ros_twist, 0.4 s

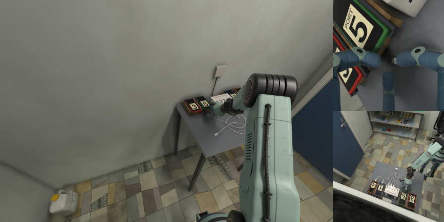R 589 -340 49, 66 2 -75, -75 -1 -66, 24, tips 0 -20 132, 18 10 133, -17 10 133. Base. Camera 50 184 713, 68 -23 -70, -32 -95 0

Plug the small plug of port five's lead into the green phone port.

twist: {linear: {x: -0.019, y: -0.001, z: 0.001}, angular: {x: 0.01, y: -0.25, z: -0.03}}
gripper: {position: 0.024}
thumb: {thumb_x: 0.000, thumb_y: 0.000, thumb_z: 0.000}
index: {index_x: 0.000, index_y: 0.000, index_z: 0.000}
middle: {middle_x: 0.000, middle_y: 0.000, middle_z: 0.000}
cmd_vel: {linear: {x: 0.000, y: 0.000}, angular: {z: 0.000}}
